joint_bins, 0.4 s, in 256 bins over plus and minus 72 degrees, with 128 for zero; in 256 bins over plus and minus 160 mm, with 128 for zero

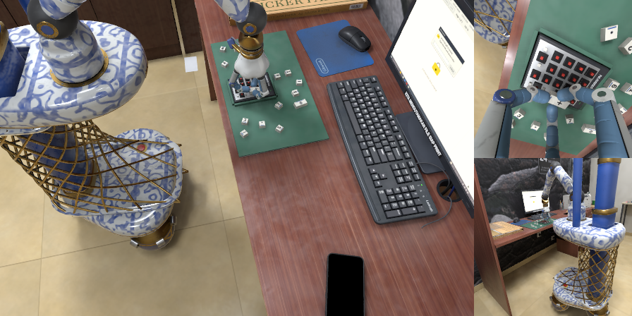R joints 4 41 -3 101 3 37 -13, 531 -56 786, 0 0 -100, 100 6 0, 15, tips 0 -14 132, 15 7 133, -15 7 133. Torso joints 484. Base. Camera 484 -822 1672, -1 52 -85, 100 -5 -4

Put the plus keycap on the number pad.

128 129 128 128 128 127 128 0 128 128 128 128 128 128 128 128 128 128 128 128 128
